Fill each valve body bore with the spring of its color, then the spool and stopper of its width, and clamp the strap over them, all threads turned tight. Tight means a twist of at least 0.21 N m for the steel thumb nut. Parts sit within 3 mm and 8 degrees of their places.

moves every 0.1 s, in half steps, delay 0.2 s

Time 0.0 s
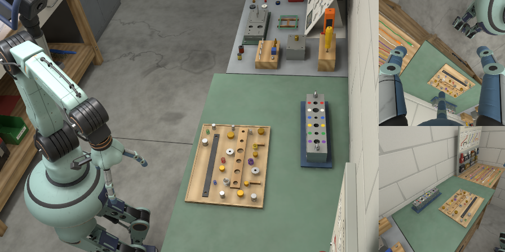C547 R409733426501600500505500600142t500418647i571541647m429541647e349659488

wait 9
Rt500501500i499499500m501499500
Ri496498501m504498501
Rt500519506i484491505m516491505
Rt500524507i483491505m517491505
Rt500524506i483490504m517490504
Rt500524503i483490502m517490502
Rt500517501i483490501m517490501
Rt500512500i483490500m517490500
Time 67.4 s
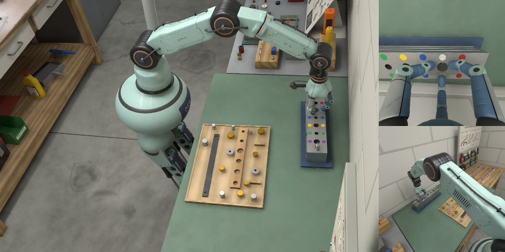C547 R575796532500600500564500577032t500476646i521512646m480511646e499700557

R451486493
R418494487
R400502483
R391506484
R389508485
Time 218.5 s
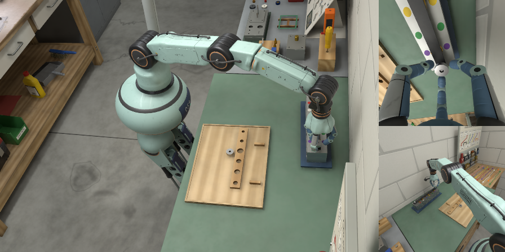C547 R567790485501600500568500426037t500474647i523513647m477513647e495717532

R500500500500380500500
R498498501500382500500
R500500500500384500500
R500498500502380499500
R500500500503380501500
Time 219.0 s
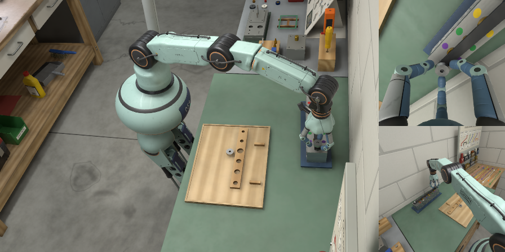C547 R567790484500600500596500527037t500474647i523513647m477513647e495717532

R500498500500380500500
R500500500500380500500
R498498501500382500500
R500500500502382499500
R500498500502380499500
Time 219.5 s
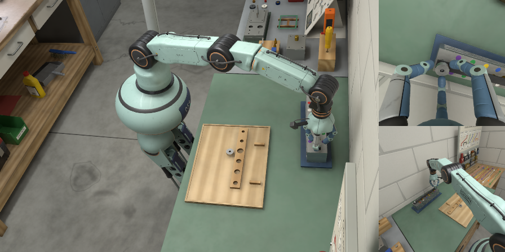C547 R566790484500600500518500598037t500474647i523513647m477513647e495717532

R500500500500382500500
R500498500500388500500
R500500500500430500500
R500500500500474500500
R500500500
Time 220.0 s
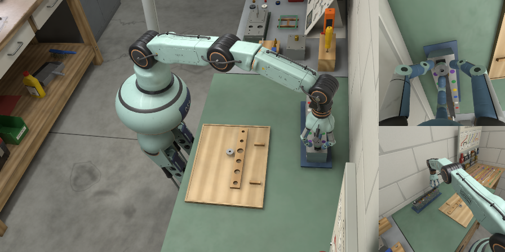C547 R566790484500600500430500571037t500474647i523513647m477513647e495718532

hold
Rt500505500i495497500m505498500
hold
R500500500500502500500t500505500i495497500m505497500
R500500500500508500500t500501500i497498499m502498499
R500500500500520500500t500506498i492495496m508495496
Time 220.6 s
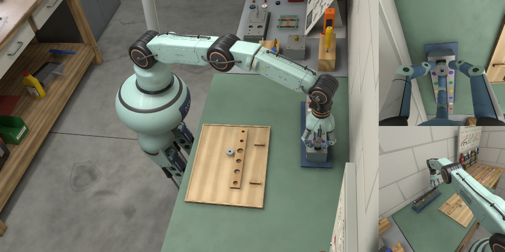C547 R566790485500600500428500570029t500478647i519511647m481512647e495717532

R500500500500556500500t500510495i486492492m514492492
R500500500500592500500t500511495i485492492m515491492
R500500500500608500500t500511495i484493492m515490492
R500498500498610501500t500513494i482492490m516488491
R500498500498610501500i481492490
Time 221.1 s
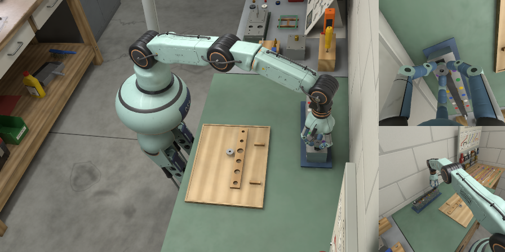C547 R567790485500600501472499596025t500480646i518509646m483511646e495717532

R500498500500612500500
R500498500500612500500
R499498498498614501500
R500498500498612501500
R500498500500612500500
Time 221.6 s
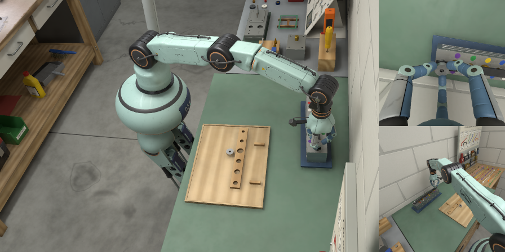C547 R567790485500600501568499573024t500480646i518509646m483511646e495717532

R499498498500612500500
R499498498498612501500
R500498500498610501500
R500498500500610500500i481493490m515488491
R499498498500612500500
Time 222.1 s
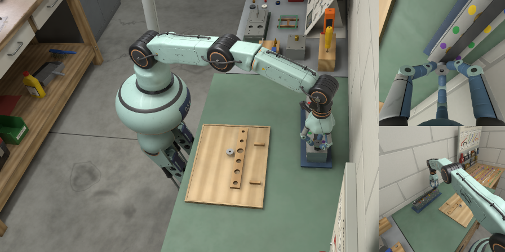C547 R567790485500600500597500477024t500480646i518509646m483511646e495718532

R499498498498610501500
R500498500498614501500
R500498500498614501500
R499498498500614500500
R500498500499614498500
